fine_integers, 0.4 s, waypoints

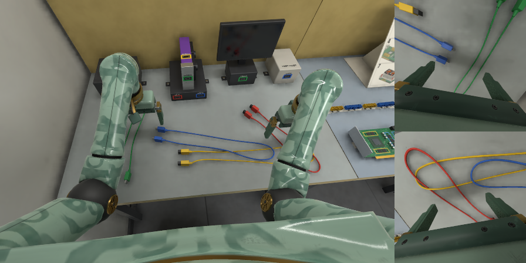R 414 -321 50, 0 0 -100, 0 100 0, 110. L 487 140 67, 0 0 -100, 0 100 0, 110. Base. Head -5 59. Camera 128 -6 574, 52 -5 -86, -9 -100 0
41442,-32053,4977,-4,-31410,-6,11000,48741,14033,6678,1,-31414,3,11000,0,0,0,-898,10253

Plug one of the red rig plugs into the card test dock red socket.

43680,-31132,7094,4729,-34422,-664,11000,48718,14048,6605,1,-31412,0,11000,-13,-9,-1,-898,10253
